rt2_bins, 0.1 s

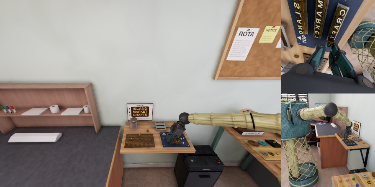R 610 -408 59, 8 36 -93, -97 25 1, 17. Base. Camera 139 -26 729, 88 -24 -41, -26 -96 0

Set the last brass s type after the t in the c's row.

0 128 127 127 128 128 128 235 128 128 128
